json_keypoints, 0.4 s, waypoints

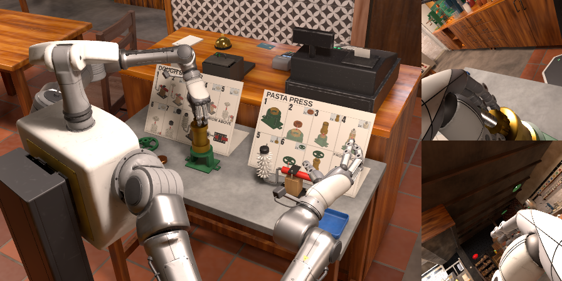R 452 -436 448, 79 62 2, 55 -71 43, 104, tips 9 -10 133, 25 112 135, 7 113 135, -11 113 131. L 636 220 208, 1 0 -100, 34 94 0, 31, tips 15 -27 134, 27 -74 136, 6 -74 135, -11 -47 60. Base. Camera -427 -936 1174, 57 59 -56, 69 -72 -6
{"right": {"points": [357.3, -509.7, 445.3, 417.7, -391.5, 420.9, 485.8, -479.9, 474.2], "thumb": [8.8, -10.0, 133.1], "index": [24.9, 112.3, 134.9], "middle": [6.5, 112.7, 135.3], "ring": [-11.4, 113.1, 131.3]}, "left": {"points": [635.1, 220.2, 328.2, 645.0, 243.6, 208.2, 627.5, 195.7, 208.2], "thumb": [14.6, -26.6, 134.0], "index": [26.6, -73.9, 135.7], "middle": [6.4, -73.7, 135.2], "ring": [-10.8, -46.6, 60.4]}, "base": [0.0, 0.0, 0.000]}

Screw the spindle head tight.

{"right": {"points": [357.5, -510.1, 445.1, 417.9, -391.8, 420.7, 485.9, -480.2, 474.2], "index": [24.9, 112.2, 134.9], "ring": [-11.4, 113.0, 131.4]}, "left": {"points": [634.7, 220.6, 328.7, 648.4, 231.8, 208.7, 623.0, 207.2, 208.7], "thumb": [17.6, -58.4, 123.0], "index": [23.7, -55.9, 130.4], "middle": [6.6, -58.3, 129.2], "ring": [-10.8, -46.7, 60.4]}, "base": [0.0, 0.1, 0.000]}
